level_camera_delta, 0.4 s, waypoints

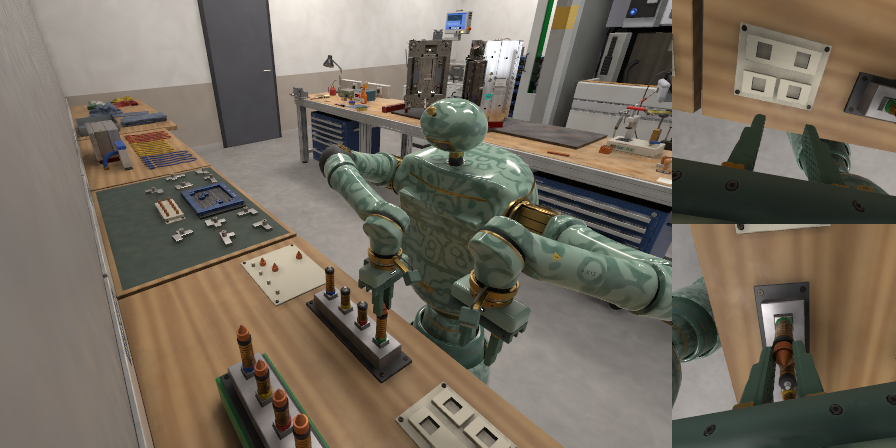R 91 545 608, 0 100 -1, -72 0 -70, 20. L 234 491 437, 0 100 1, -58 -1 82, 40. Base. Camera 700, -1 48 88, 100 2 0

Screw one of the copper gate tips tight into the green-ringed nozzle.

R499501500500603500480 L500500500499501499500 B501500500
